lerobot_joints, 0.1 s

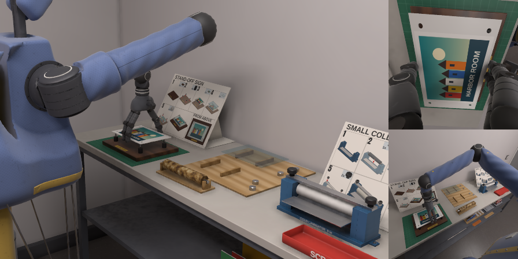R joints 107 4 -109 101 -68 12 11, 663 174 74, 1 2 -100, -100 6 -1, 152, tips 0 -92 177, 15 87 179, -15 86 179. Torso joints 695. Camera -678 -1639 766, 64 71 -29, 74 -67 1
{"j1.pos": 107.0, "j2.pos": 3.9, "j3.pos": -109.1, "j4.pos": 101.4, "j5.pos": -68.3, "j6.pos": 12.2, "j7.pos": 10.8, "grip.pos": 100, "thumb_x.pos": 0.0, "thumb_y.pos": -91.7, "thumb_z.pos": 176.9, "index_x.pos": 15.2, "index_y.pos": 86.6, "index_z.pos": 179.0, "middle_x.pos": -15.2, "middle_y.pos": 86.2, "middle_z.pos": 178.5, "t1.pos": 694.5}

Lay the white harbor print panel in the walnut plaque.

{"j1.pos": 106.8, "j2.pos": 4.3, "j3.pos": -108.9, "j4.pos": 102.1, "j5.pos": -68.0, "j6.pos": 11.9, "j7.pos": 11.2, "grip.pos": 93, "thumb_x.pos": 0.0, "thumb_y.pos": -80.1, "thumb_z.pos": 180.8, "index_x.pos": 15.2, "index_y.pos": 79.4, "index_z.pos": 181.1, "middle_x.pos": -15.2, "middle_y.pos": 76.9, "middle_z.pos": 181.5, "t1.pos": 694.5}
